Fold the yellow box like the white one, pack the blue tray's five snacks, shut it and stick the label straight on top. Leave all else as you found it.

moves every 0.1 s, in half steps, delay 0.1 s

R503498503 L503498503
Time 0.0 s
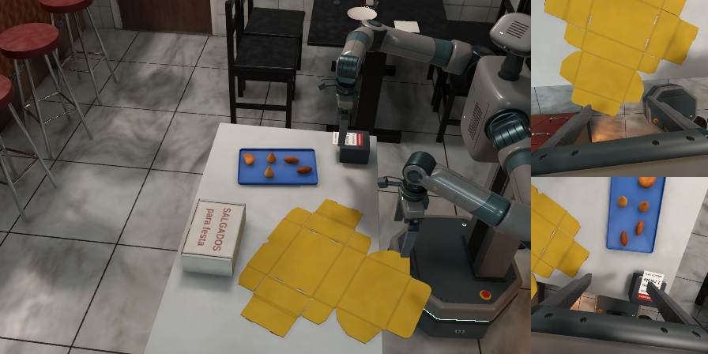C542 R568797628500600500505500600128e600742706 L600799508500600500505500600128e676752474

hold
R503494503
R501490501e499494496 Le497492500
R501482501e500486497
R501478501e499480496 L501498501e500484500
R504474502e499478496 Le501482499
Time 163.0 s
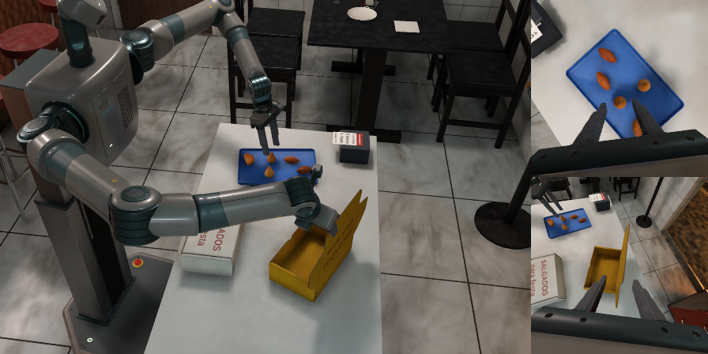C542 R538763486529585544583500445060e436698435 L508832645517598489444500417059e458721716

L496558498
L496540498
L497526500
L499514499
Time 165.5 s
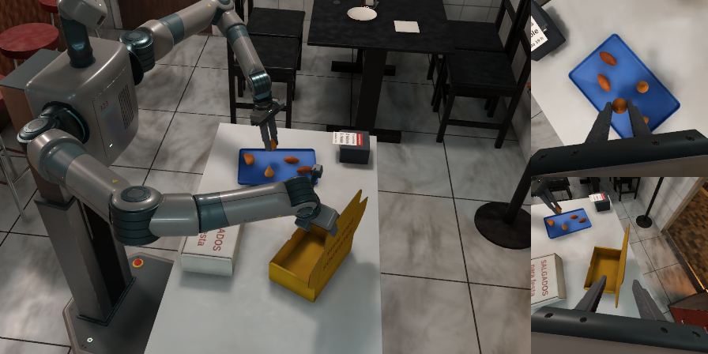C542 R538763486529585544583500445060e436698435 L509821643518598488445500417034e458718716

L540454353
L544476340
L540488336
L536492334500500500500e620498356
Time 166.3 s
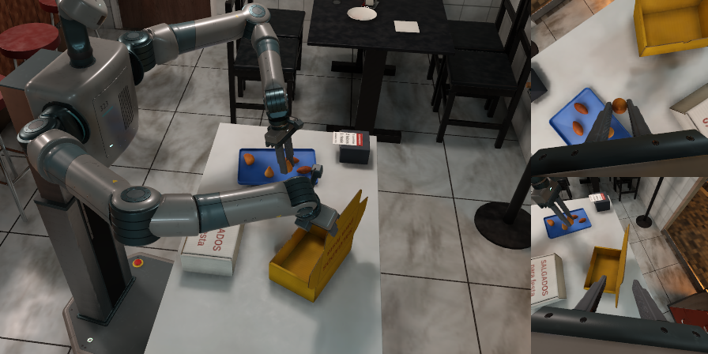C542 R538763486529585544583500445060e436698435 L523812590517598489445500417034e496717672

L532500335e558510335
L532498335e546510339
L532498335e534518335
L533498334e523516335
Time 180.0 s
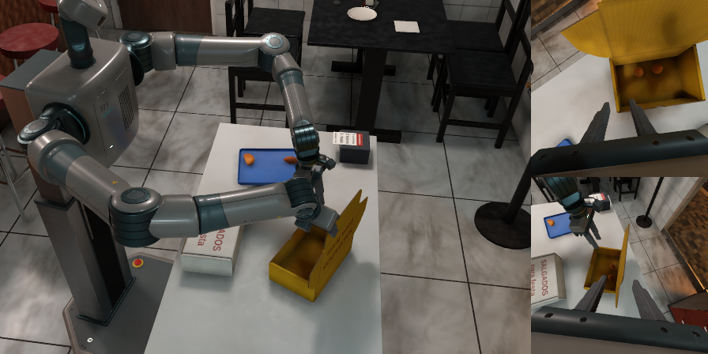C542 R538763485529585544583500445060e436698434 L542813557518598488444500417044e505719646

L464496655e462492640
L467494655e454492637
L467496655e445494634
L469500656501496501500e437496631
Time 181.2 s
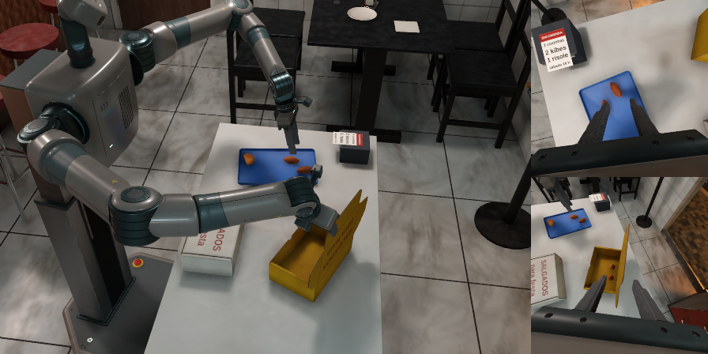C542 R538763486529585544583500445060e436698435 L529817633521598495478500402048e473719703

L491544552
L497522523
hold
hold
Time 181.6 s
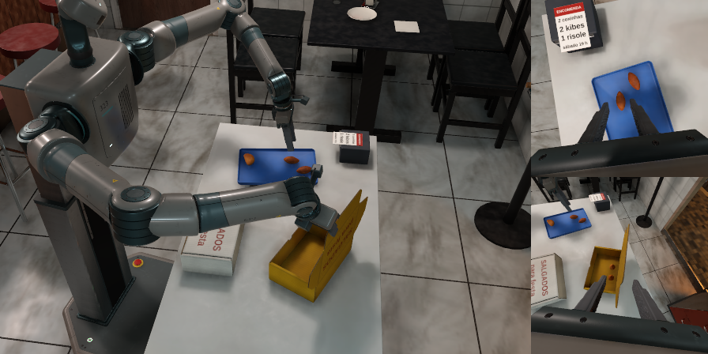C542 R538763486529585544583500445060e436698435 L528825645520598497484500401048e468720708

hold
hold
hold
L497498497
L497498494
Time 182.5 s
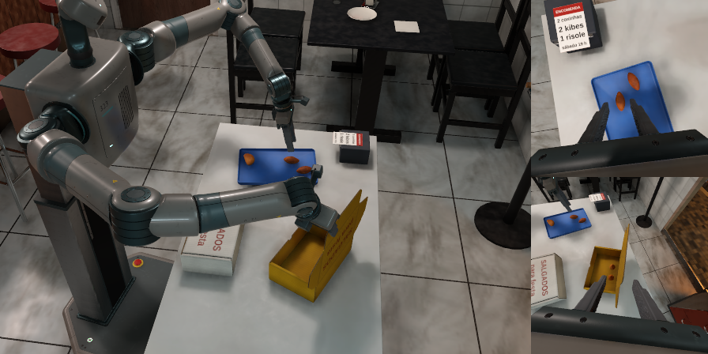C542 R538763486529585544583500445060e436698435 L528825644520598497484500401048e468720708

L497540500500504500500
L497566500
L497576500499506499500
L497572500
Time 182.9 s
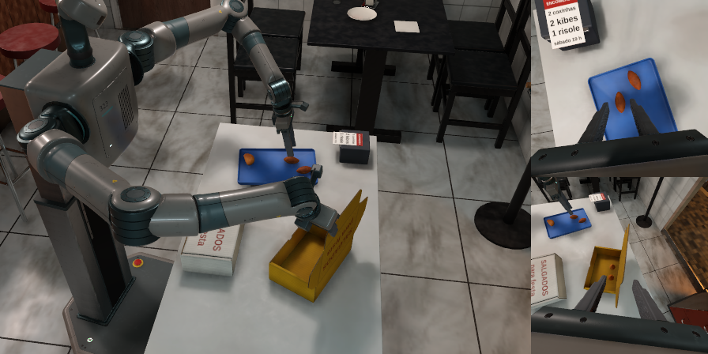C542 R538763486529585544583500445060e436698435 L528834644520598496482500402048e470724706

L496558498
L497540500e519516479
L497526497
L499512499
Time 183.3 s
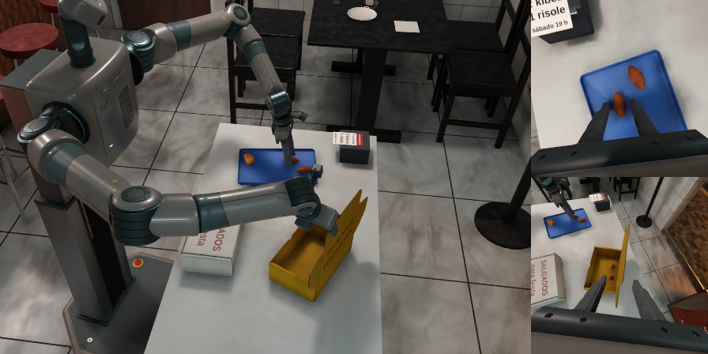C542 R538763486529585544583500445060e436698435 L527843644521598496481500402048e472727703

hold
L497500500
L497498500500500500484
hold
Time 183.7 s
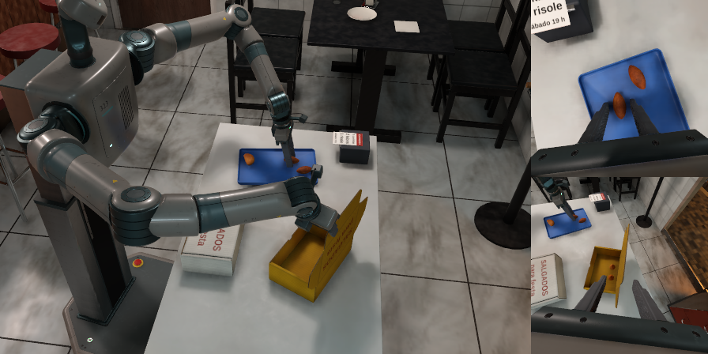C542 R538763486529585544583500445060e436698435 L527844644521598496481500402045e473727703

hold
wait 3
L497496500501500499497
hold
L497498500500500500497
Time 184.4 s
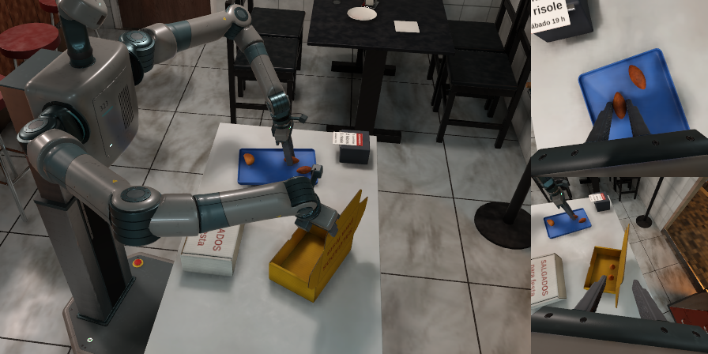C542 R538763486529585544583500445060e436698435 L527844644521598496481500402030e473727703

L499498499
hold
hold
L499480499501500499497
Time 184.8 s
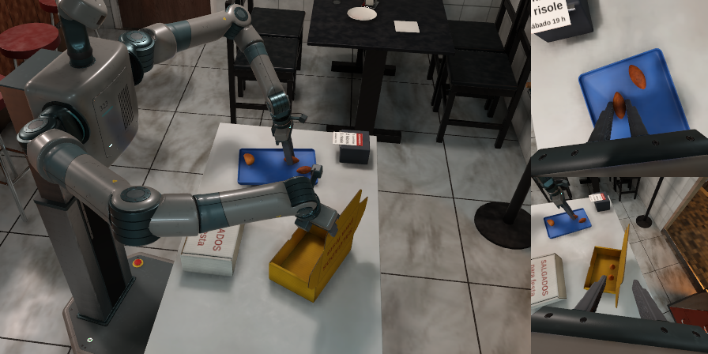C542 R538763486529585544583500445060e436698435 L527844644521598496481500402027e473727703

L497444497501500499496
L499402496500500500508
L496366493
L500360467500506500500e494454508
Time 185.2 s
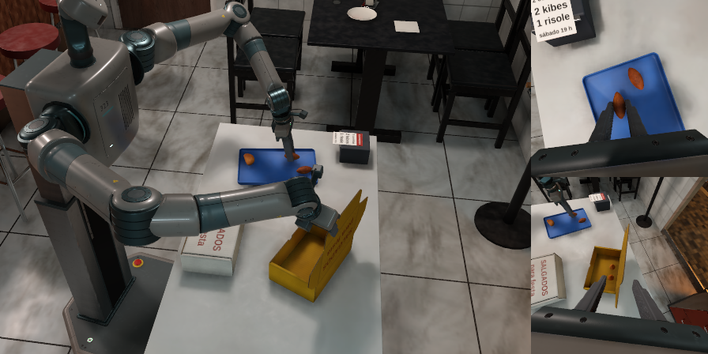C542 R539763486529585544583500445060e436698435 L528837644521598496481500402027e471725705

L504378425501518501500e527456480
L510416383501530501500
L516452353501538501500
L517476341501540501500
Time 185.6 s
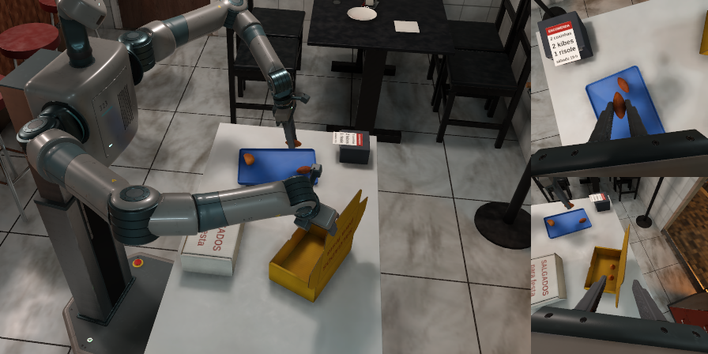C542 R538763486529585544583500445060e436698435 L528816634520598494473500404027e472717705

L515488335500542500500
L508492336500536500500e587498382
L502492336499528499500e581496374
L496494336499516499500
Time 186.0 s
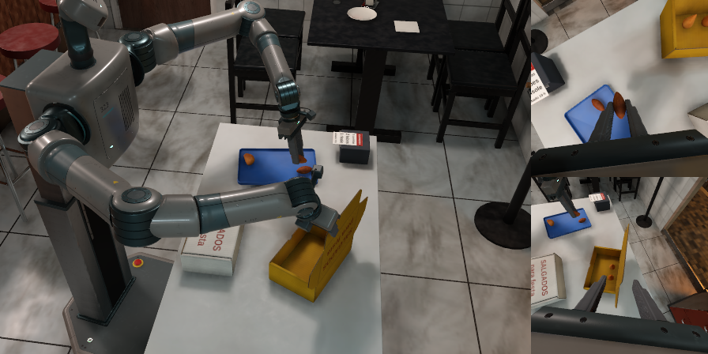C542 R539763486529585544583500445060e436698435 L532813603517598490449500414027e491716681

L488498336
L485500335
L482500335e551512347
L482500335e541512348
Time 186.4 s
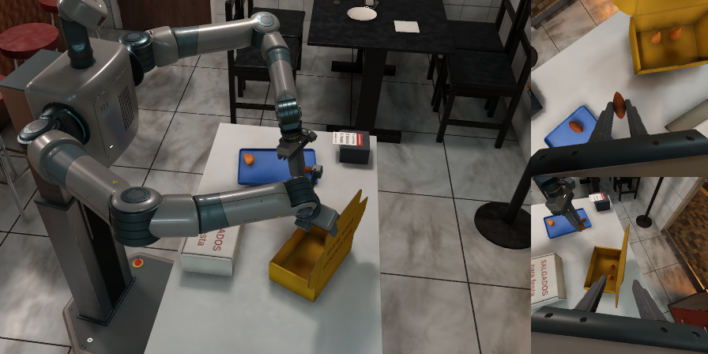C542 R538763485529585544583500445060e436698435 L530813575517598489445500417027e502718657

L481500337e531510347
L481500337e521516342
L481498337e512516340
L481500337e502518339
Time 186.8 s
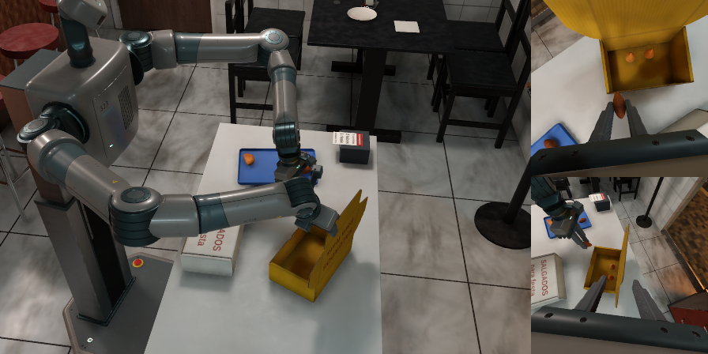C542 R538763485529585544583500445060e436698434 L528813546517598489445500417027e507720631

L482502338
L483522348
L485554368
L489594406e468572390
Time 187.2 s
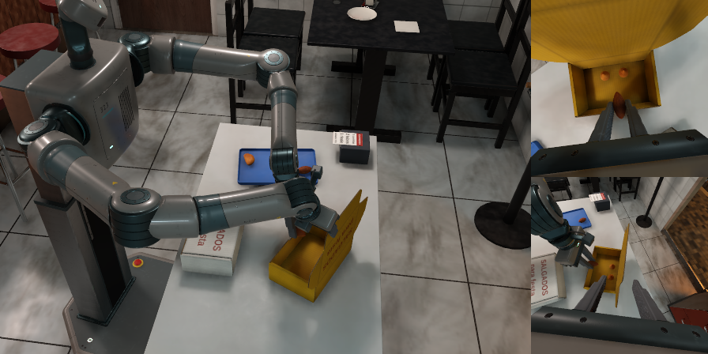C542 R538763485529585544583500445060e435698434 L525814522517598489445500417027e505722610

L494626450
L499626484
L500608503
L501576507
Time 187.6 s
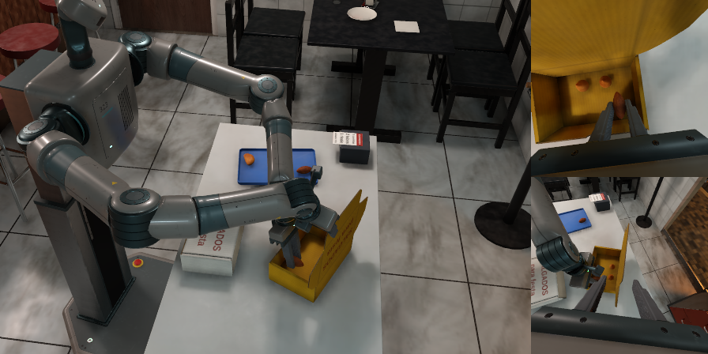C542 R538763485529585544583500445060e436698434 L524833509517598489445500416027e500735595

L498548507
L498528504
hold
hold
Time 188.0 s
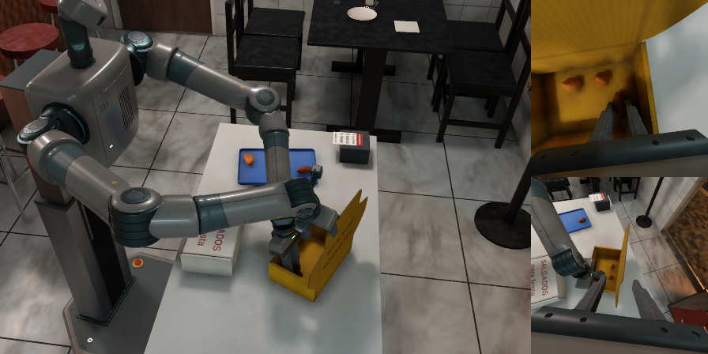C542 R538763485529585544583500445060e435698434 L524844509517598489445500417027e498743594

hold
hold
hold
L497500503500500500512
hold
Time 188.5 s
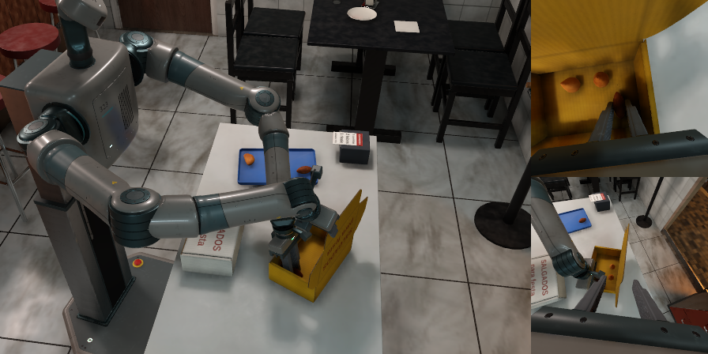C542 R538763485529585544583500445060e436698434 L524844509517598489445500417027e498743594

hold
hold
L500478503
L500446503e510466505
L500404506e519438512
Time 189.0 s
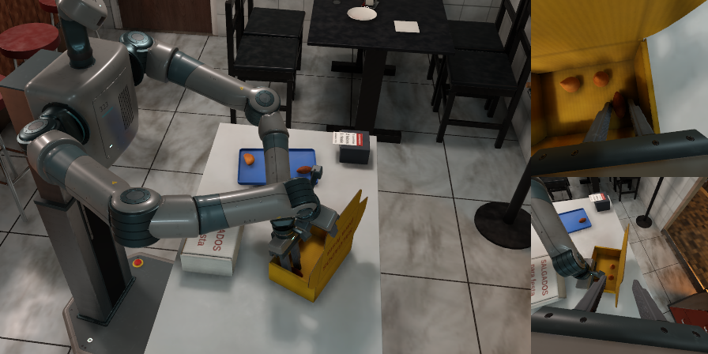C542 R538763485529585544583500445060e436698434 L524843509517598489445500417039e499742595

L501370510e525414521
L505364534
L511378570
L518414612
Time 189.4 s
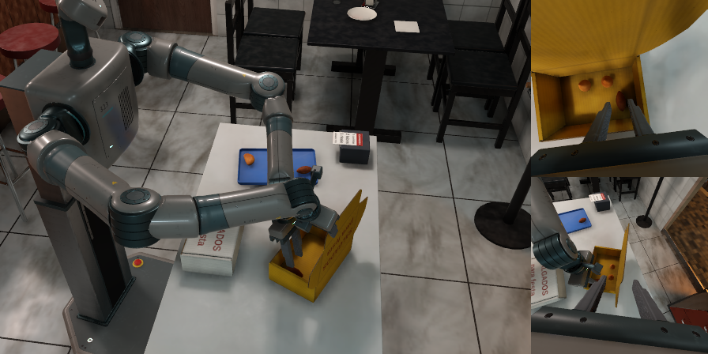C542 R538763485529585544583500445060e435698434 L525823512518598489445500417039e504727602

L524450639e523464632
L528478655e514476640
L529490659e506482640
L528492658e496486644
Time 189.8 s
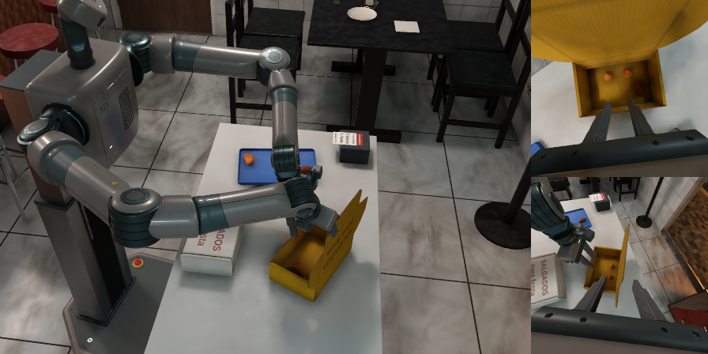C542 R538763485529585544583500445060e436698434 L528814532518598488445500417039e506722620

L525494658e489490637
L525494658501500501508e481492637
L527496659e472492636
L528494658500500500507e465494632
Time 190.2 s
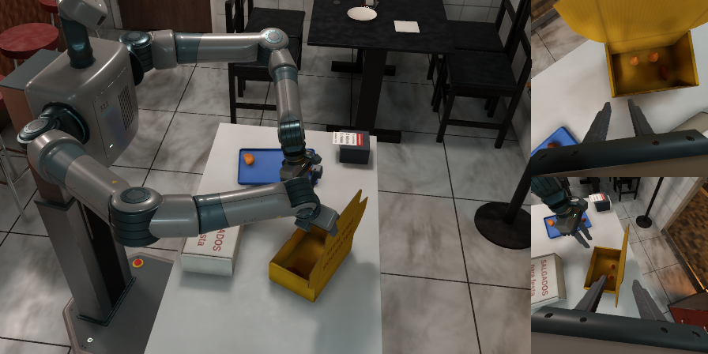C542 R538763485529585544583500445060e435698434 L534813562517598488445500417047e504719652

L527494656e458494628
L523496649500490500500e457492612
L516498639503472500500
L509502621503448500500
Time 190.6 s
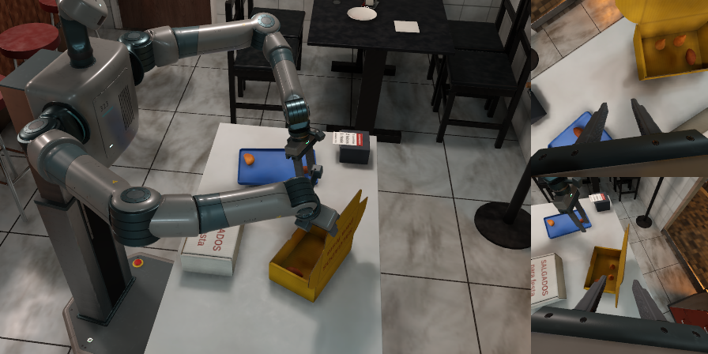C542 R538763485529585544583500445060e436698434 L538812585518598488446500416054e498717669

L503504605501428501500
L502506595500414500503
L499508592500408500500
L497514593501412499500e482510528
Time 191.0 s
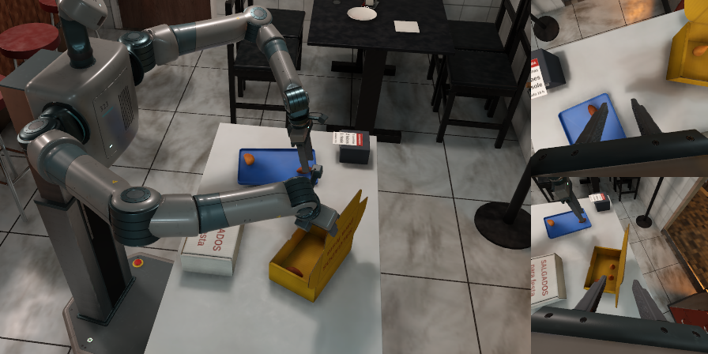C542 R538763485529585544583500445060e436698434 L540814607520598497486500401057e490718682

L497524596501418499500e481510529
L496540592501438499500
L495556585500464500500
L497552564
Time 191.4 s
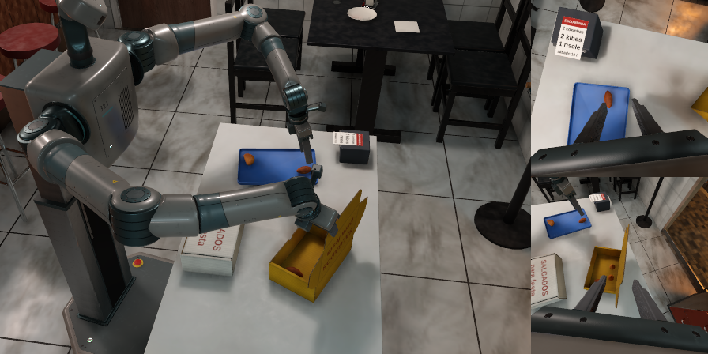C542 R538763486529585544583500445060e436698434 L539819623520598507531500405057e486721688

L497532538
hold
hold
hold
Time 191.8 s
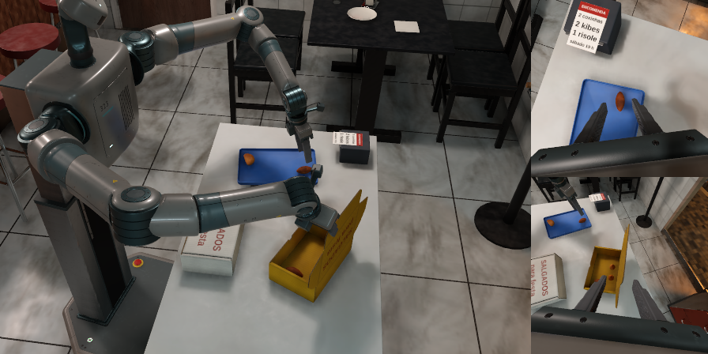C542 R538763486529585544583500445060e436698435 L539825630520598507534500406057e484723691

hold
L497518500501510499491
L497542500500518500500
L497568500500524500500
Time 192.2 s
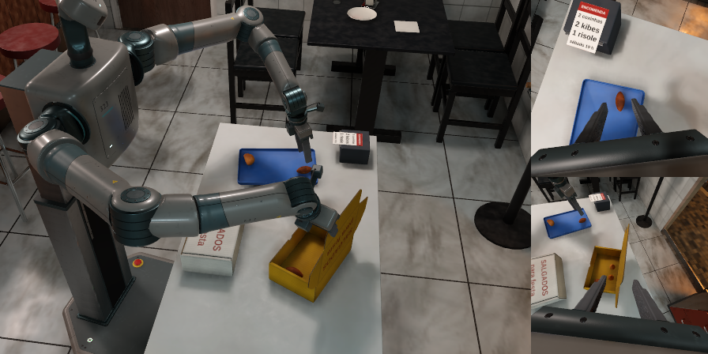C542 R538763486529585544583500445060e436698435 L539826630520598507531500405048e484724691

L497576500500522500500e512532478
L499572501500516500500
L497558500
L497542500
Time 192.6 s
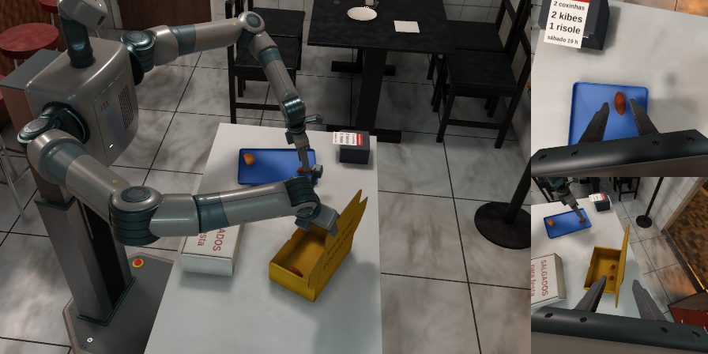C542 R539763486529585544583500445060e436698434 L539839630520598504520500402048e486729688

L497526500
L497514500
L499504499
hold
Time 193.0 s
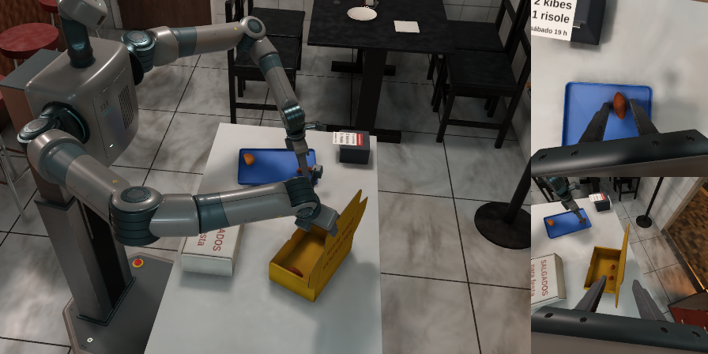C542 R538763486529585544583500445060e436698434 L539844630520598504519500402048e486731687

L499496499501500499484
hold
hold
L497498500500500500500
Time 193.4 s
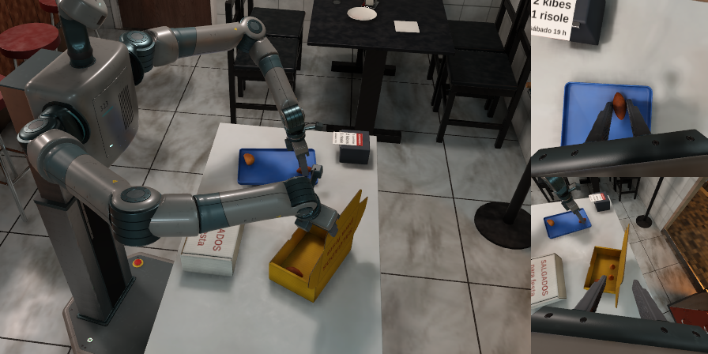C542 R538763486529585544583500445060e436698434 L539844630521598505519501402032e486731687

hold
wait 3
L497498500500500500497
L497498500500500500496
hold
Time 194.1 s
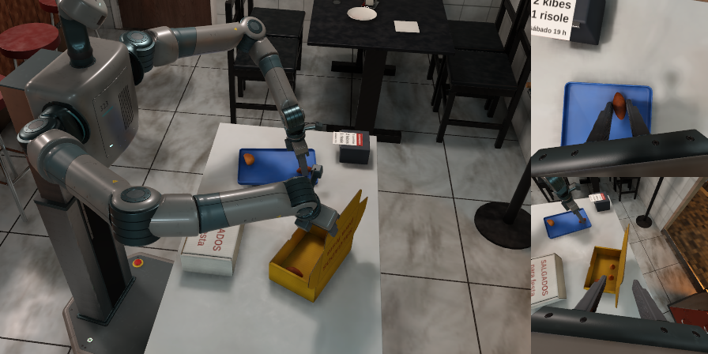C542 R538763486529585544583500445060e436698434 L539844630520598504519500402029e486731687

L499498499500500500497
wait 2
L497478500
L497442500
L499398496e492452521
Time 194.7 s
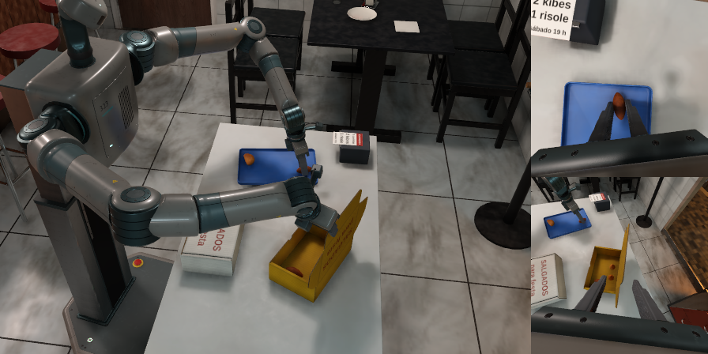C542 R538763486529585544583500445060e436698435 L539844630520598504519500402027e486731687

L497362491e492438521
L498358469500514500500e500438508
L499380438500538500500e513450488
L499420400500566500500e531468460
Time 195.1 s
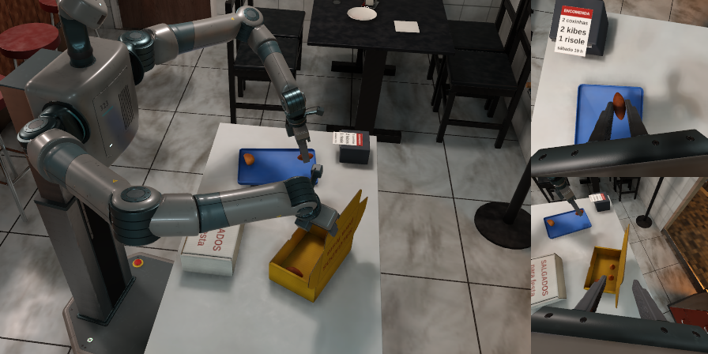C542 R538763486529585544583500445060e436698434 L539821627521598503515500401027e484720691

L500454368501586501500e544480439
L500476351501592501500e553492419
L497486343500590500500e558496404
L492492340500572500500e558498393
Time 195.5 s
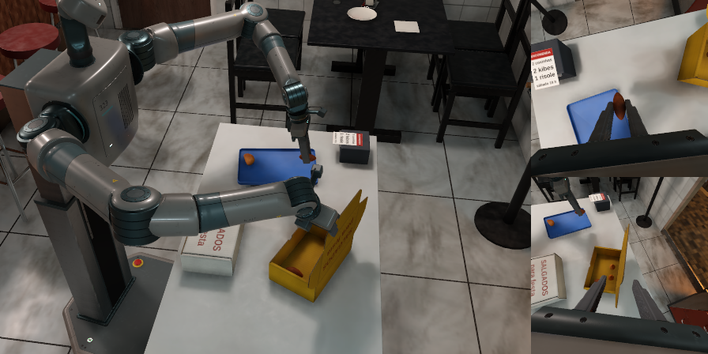C542 R539763485529585544583500445060e436698435 L540813605520598494467501405027e492717679

Re507508504 L488494336e559504376
L485498333500518500500e555510366
L484498331e549510354
L481502331e541512348
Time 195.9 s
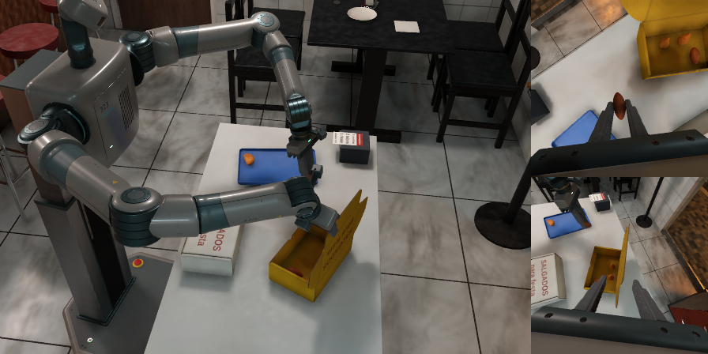C542 R538763486529585544583500445060e436698434 L538812577517598489444501417027e502718658

L481500331e531512347
L481500331e521518342
L481500334e512520340
L482520344e500532349
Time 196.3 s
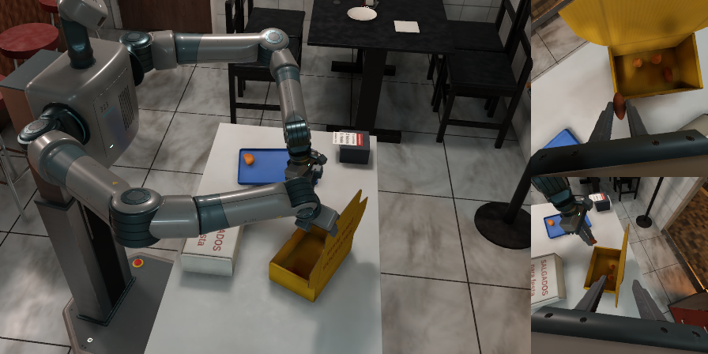C542 R538763485529585544583500445060e436698434 L536813548517598489444501417027e507720631

L483552359e490550355
L487590394e482572382
L493624440e478590419
L498628480e479590454
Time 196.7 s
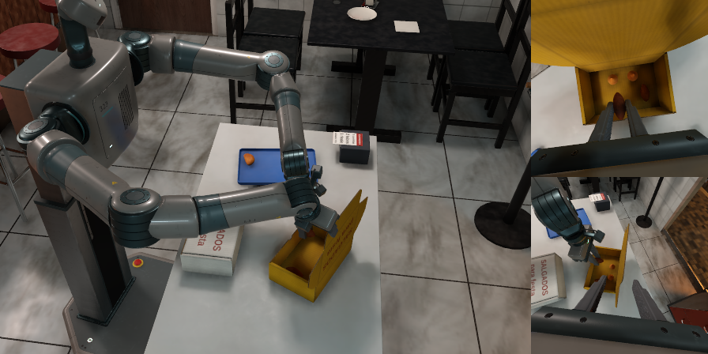C542 R538763485529585544583500445060e436698434 L533823524517598490444501417027e504729609

L499612501e481576477
L500578506e485554484
L500550506
L500528503
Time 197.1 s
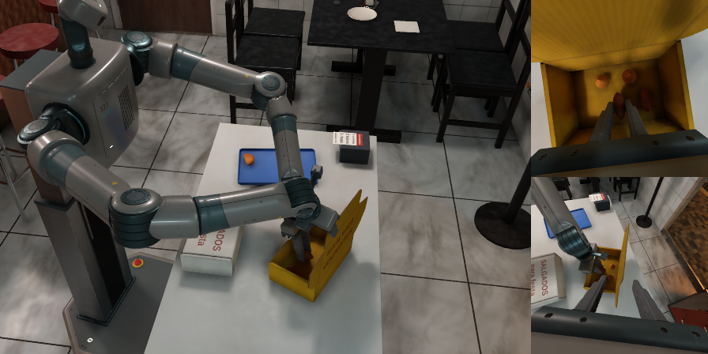C542 R538763485529585544583500445060e435698434 L533841523517598489444500417027e502740606

hold
hold
hold
hold
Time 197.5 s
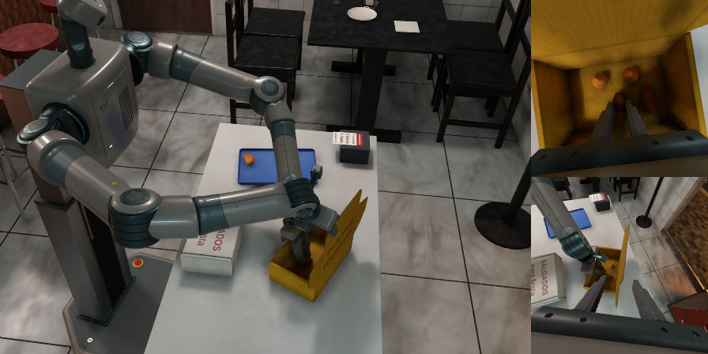C542 R538763485529585544583500445060e435698434 L533844523517598489444500417027e502741605

hold
hold
L500498506
L498498507
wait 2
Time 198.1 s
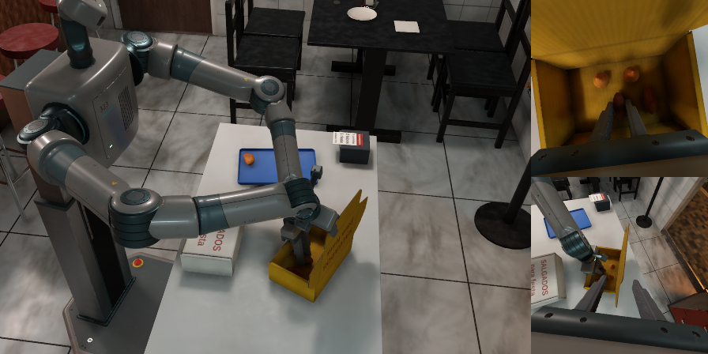C542 R538763485529585544583500445060e435698434 L533844524517598489444500417027e502741606

hold
L499498501500500500512
hold
hold
hold
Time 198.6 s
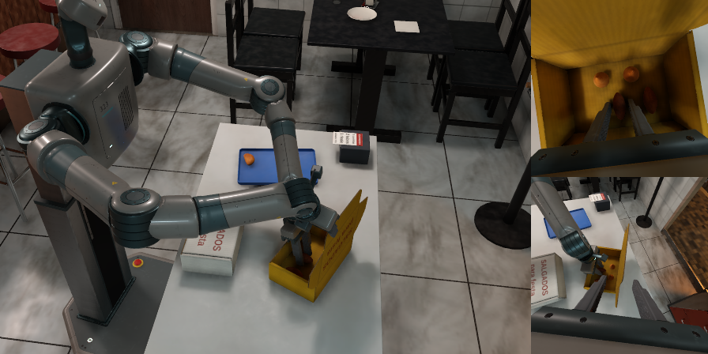C542 R538763485529585544583500445060e436698434 L533844524517598489444500417039e502741606

L497494503
L497468503
L500432503
L498390507e516436526
L494362517e520416536
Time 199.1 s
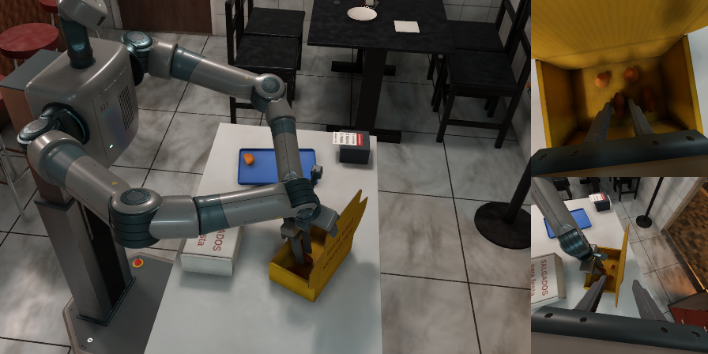C542 R538763485529585544583500445060e435698434 L533838524517598489444501417039e503736608

L483366549e521412566
L469390587e517426600
L455432625e511446628
L449464647e502464644
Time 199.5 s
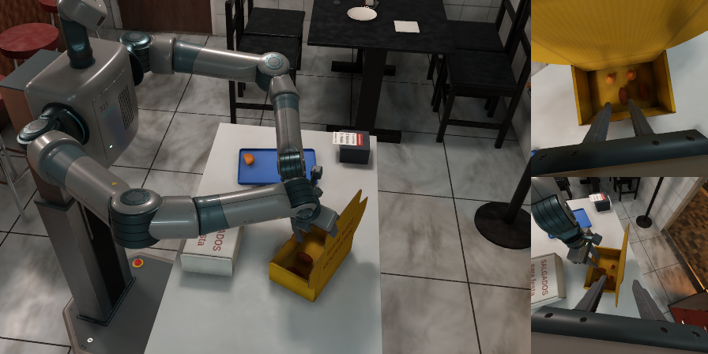C542 R538763485529585545583500445060e436698434 L530817533518598489444501417039e507721624

L445488657e491480651
L445496660e482490652
L443498658e472492653
L443498658501500501505e463490648
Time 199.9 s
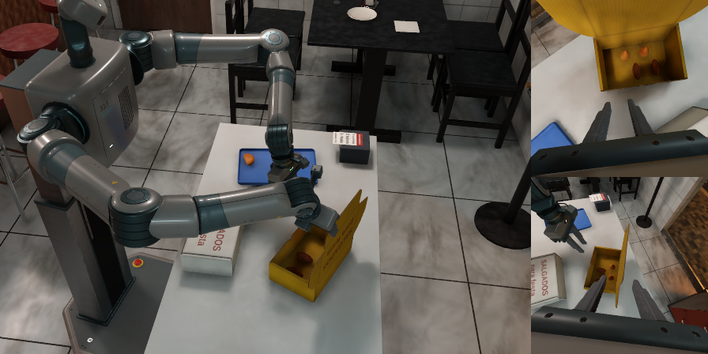C542 R538763485529585544583500445060e436698434 L523813555518598488444500417039e505718643

L443498658
L443496658501500501503
L443496658
L443496658
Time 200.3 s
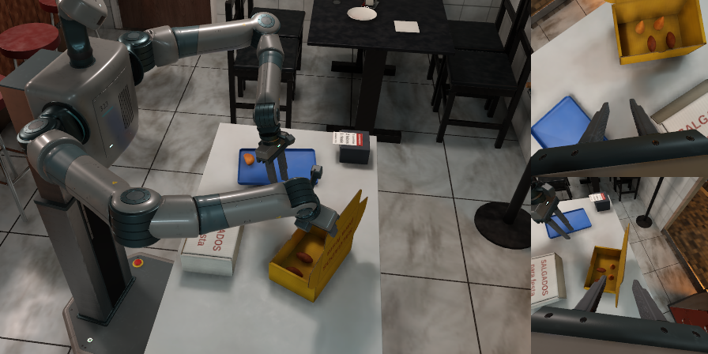C542 R538763485529585544583500445060e436698434 L513813582518598488444500417047e497717670

L443498655e405494644
L445498654e391496641
L446500641500516500500e385492628
L448502626501536501500e382500614
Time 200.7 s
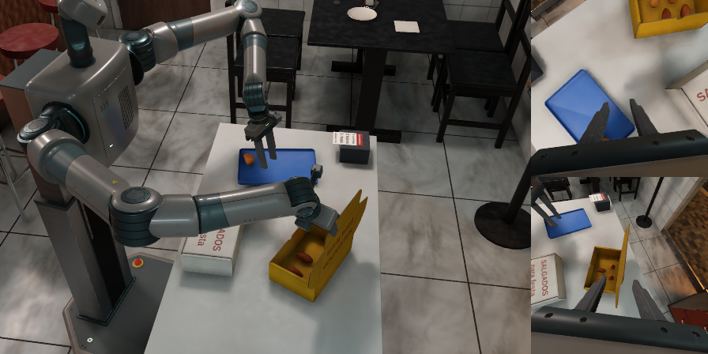C542 R538763486529585544583500445060e436698434 L504813609518598488444500417047e481717696

L453508605501562501500e390498596
L458510589501578501500
L461520581500584500500
L458530581500580500500
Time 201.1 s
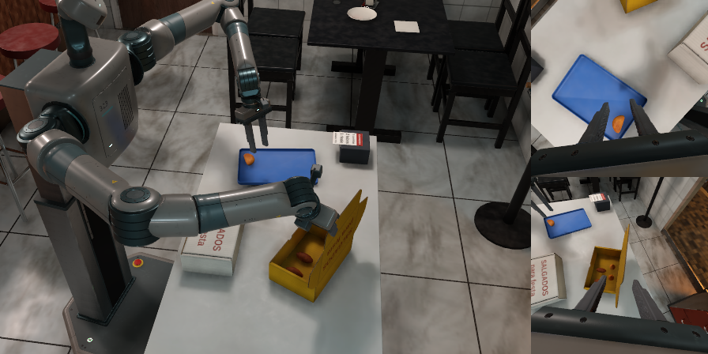C542 R538763486529585544583500445060e436699435 L495814631512598483419500442047e456717717

L460544579500560500500
L463558574
L472550554
L484530529
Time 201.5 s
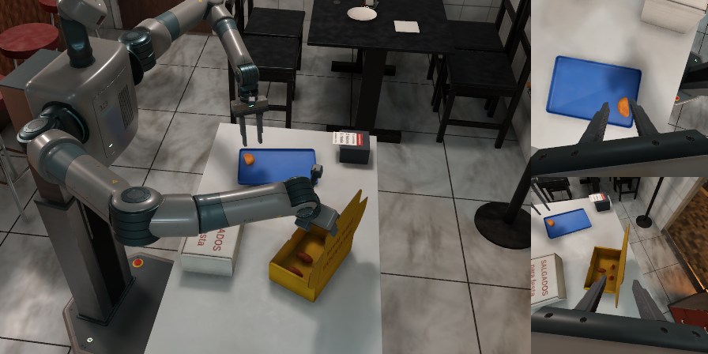C542 R538763486529585544583500445060e436699435 L490821642506598479404499470047e446719722

hold
hold
hold
hold
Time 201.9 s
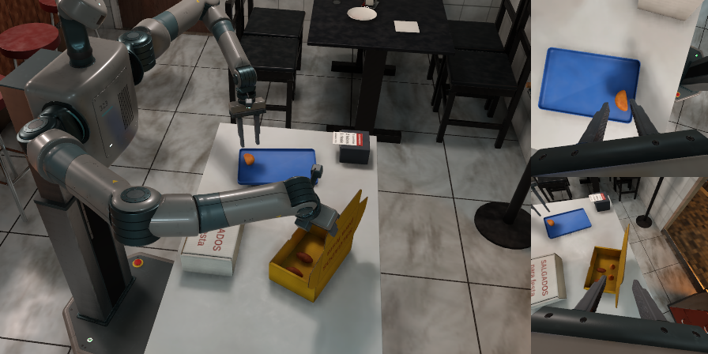C542 R538763486529585544583500445060e436699435 L488825646506598480404500471047e443719724

hold
hold
L497498494
hold
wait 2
